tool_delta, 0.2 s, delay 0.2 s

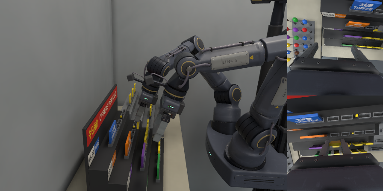R -16 398 880, -34 94 4, 9 -1 100, 35. L 51 347 673, -34 94 3, 8 0 100, 107. Base. Camera 620, 1 33 94, 100 -2 0

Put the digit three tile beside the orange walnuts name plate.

R511497547501500500492 L500500500 B500500500
